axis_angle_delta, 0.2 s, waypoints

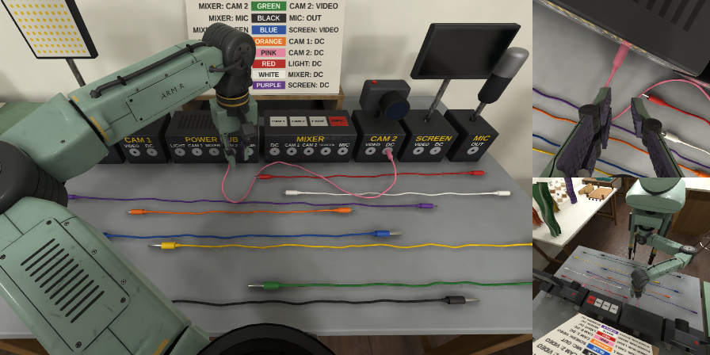R 711 68 911, 5 2 -100, 43 -90 0, 24. Base. Head 0 46. Camera 236 0 1322, 70 0 -72, 0 -100 0

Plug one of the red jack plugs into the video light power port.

position: -0.1 -0.7 -0.1; rotation: -0.01 0.01 1.00 9.1
head: -0.1 -0.1
